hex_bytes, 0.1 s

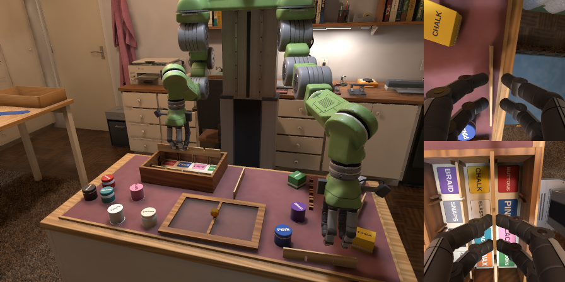R -134 444 973, -1 100 0, 31 0 95, 0, tips 18 -7 146, 18 7 146, -18 7 146, -18 -7 146. L 259 463 504, -3 99 -11, -23 -12 -97, 15, tips 18 16 147, 18 -15 147, -18 -15 147, -18 15 146. Base. Camera 1374, -1 40 92, 100 3 0

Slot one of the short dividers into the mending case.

8037FF80C7FF7F0800FFF8008008008008008008008008008008008008017F5839800800800E03800800800800800800800800800800800800800800800
